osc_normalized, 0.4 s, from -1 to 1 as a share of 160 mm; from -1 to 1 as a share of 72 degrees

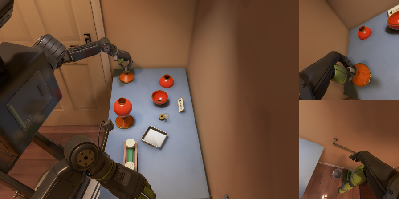R 497 -155 389, 0 0 -100, 100 0 0, 96, tips 15 -12 123, 21 106 124, 4 106 125, -13 107 122, -28 104 102. L 157 652 93, -1 1 -100, -71 -70 0, 13, tips 15 -33 123, 24 -60 125, 6 -61 124, -10 -40 59, -21 -40 54. Base. Camera 609 -373 1054, -18 63 -75, 96 29 1

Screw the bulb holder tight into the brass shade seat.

[0.003, 0.003, -0.001, 0.000, 0.000, 0.000, -1.00, 0.000, 0.000, 0.000, 0.000, 0.000, 0.000, 0.000, 0.000, 0.000, 0.000, 0.000, 0.000, 0.000, 0.000, 0.000, 0.001, 0.006, 0.030, 0.004, -0.002, 0.018, 1.00, -0.017, 0.133, 0.049, 0.014, -0.082, 0.026, 0.005, -0.068, 0.026, 0.001, 0.003, 0.004, -0.004, 0.001, -0.003, 0.000, 0.000, 0.000]
